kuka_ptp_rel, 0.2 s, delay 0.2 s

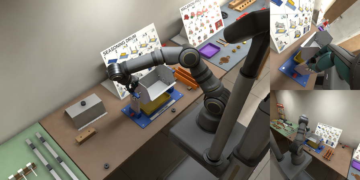R joints -13 35 40 80 -42 103 147, 419 198 190, 1 1 -100, -4 -100 -1, 9, tips 12 25 104, 13 54 105, 5 38 53. Torso joints 519. Base. Camera -241 804 1116, 50 -48 -72, -69 -72 -1

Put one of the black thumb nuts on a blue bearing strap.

PTP_REL {A1 -5.57, A2 0.56, A3 -12.70, A4 -3.08, A5 11.02, A6 0.88, A7 4.09}
GRIP(0.0)
SET_thumb({thumb_x 0.9, thumb_y 0.6, thumb_z -0.6})
